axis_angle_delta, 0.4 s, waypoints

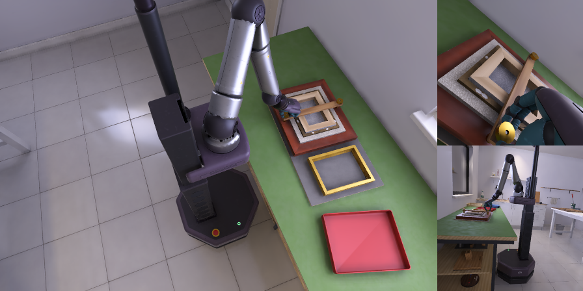R 413 90 917, -1 -2 -100, 100 -4 -1, 22, tips 17 27 125, 24 65 125, 6 63 125, -10 43 56, -22 42 51. Base. Camera -82 -456 1989, 12 43 -90, 94 -35 -4

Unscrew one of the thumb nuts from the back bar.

position: 0.0 0.2 0.1; rotation: 0.02 0.00 1.00 49.3; gripper: 0.7; thumb: -0.1 1.9 -0.5; index: -0.1 -0.9 -0.3; middle: 0.0 -0.7 -0.3; ring: 0.0 0.0 0.0; little: 0.0 0.0 0.0
base: 0.0 0.0 0.0
